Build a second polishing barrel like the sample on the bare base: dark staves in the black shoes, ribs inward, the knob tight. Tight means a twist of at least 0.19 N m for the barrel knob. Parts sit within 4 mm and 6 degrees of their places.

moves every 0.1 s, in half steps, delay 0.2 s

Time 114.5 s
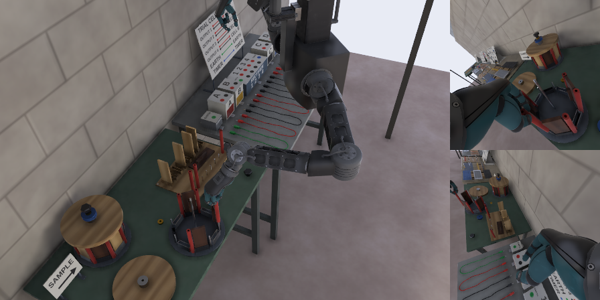C545 R494734684545588483413539471013t515527625i515566626m506543574r490540566e538734760 L474801485501600499584500554006t517461622i522440624m504440622r490460566e584749479

hold
hold
hold
L500508502
L502520502498500502500
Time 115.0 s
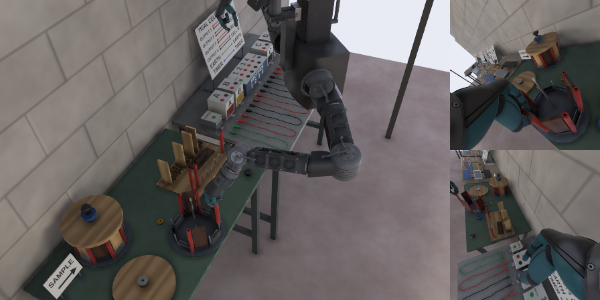C545 R494734684545588483413539471013t515527625i515566626m506543574r490540566e538734760 L475803485501600499584500554006t517461622i522440624m504440622r490460566e584750479

L502538502
L502550500
L500558500
L500560500
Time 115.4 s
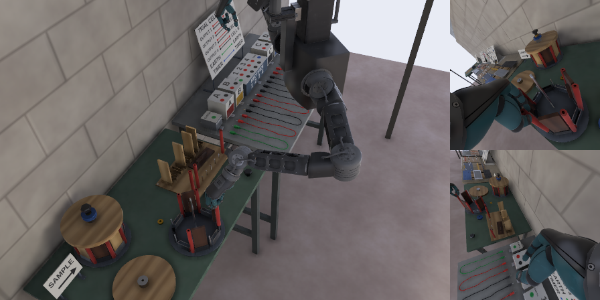C545 R494734684545588483413539471013t515527625i515566626m506543574r490540566e538734760 L475807485500600499584501554006t517461622i522440624m504440622r490460566e584750479

L500550500
L500536500
L500518500
hold
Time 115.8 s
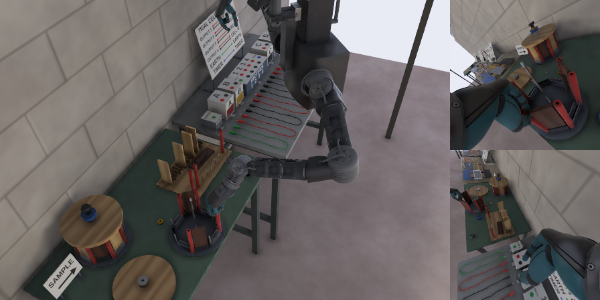C545 R494734684545588483413539471013t515527625i515566626m506543574r490540566e538734760 L475819486500600499584501554006t517461622i522440624m504440622r490460566e583753479

hold
Lt500494498i500503499m500503499
L500496500t500498500i500501500m500501500
L500474500t500501500i500499500m500499500
L499452504500502500500t500503500i500497500m500497500
L500446526500508500500i500497500m500497500
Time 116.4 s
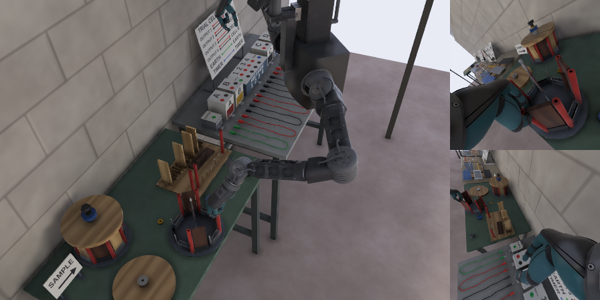C545 R494734684545588483413539471013t515527625i515566626m506543574r490540566e538734760 L475821486500600499584501554007t517461623i523439624m504440622r490460566e583754480

L502456556500516500500
L501472593500530500500t500501500i500501500e494492499
L503488619500544498500i500502500
L503494629500554500500t499506501i500500501m501501501
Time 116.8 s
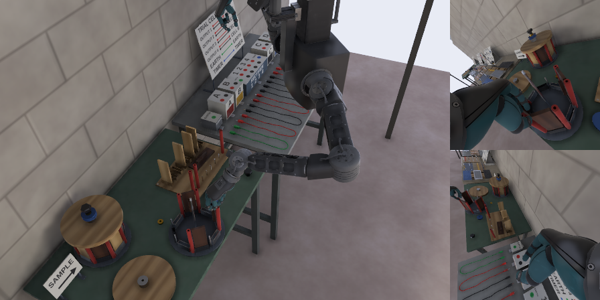C545 R494734684545588483413539471013t515527625i515566626m506543574r490540566e538734760 L475811490499600498587501550014t517464623i523436624m503433624r490460566e584752479

L503498631502560500500t499508501i501497501m502499502
L503498631502566500500t499507501i501496501m502498502
L503500629502570500500t499505501m501497501
L502500627500572500500
